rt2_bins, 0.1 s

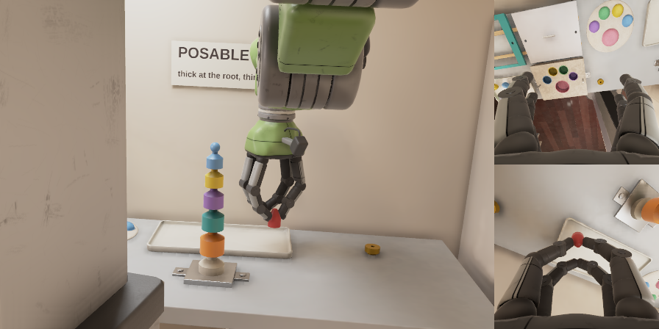R 522 -70 855, 0 1 -100, -64 77 0, 10, tips 18 -10 146, 18 15 146, -18 6 143, -18 -4 143. L 387 344 987, 0 0 -100, 0 -100 0, 126, tips 18 74 147, 18 -74 147, -18 -74 147, -18 74 147. Base. Camera -271 -229 1115, 94 24 -23, 26 -97 4

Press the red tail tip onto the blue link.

0 123 131 145 128 128 128 255 128 128 128 128 128 128 128 128 128 128 128 128 128 128 128 128 128 128 0 128 128 128 128 128 128 128 128 128 128 128 128 128 128 128
